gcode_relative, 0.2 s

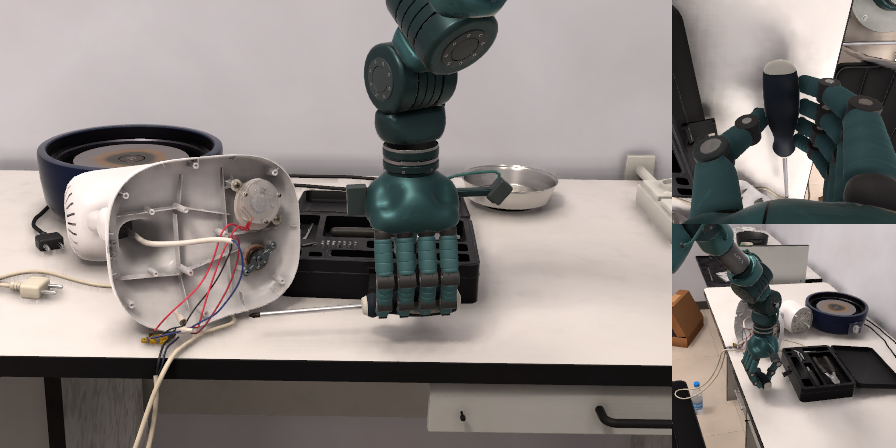R 508 309 53, 0 -5 -100, -100 -7 0, 24, tips 0 -23 145, 35 19 146, 12 19 146, -12 18 146, -35 16 147. Camera -571 403 510, 94 -1 -33, 0 -100 2

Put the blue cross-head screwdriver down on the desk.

G91 G1 X-0.1 Y9.2 Z-11.3 A0.0 B0.0 C0.0 S9.2
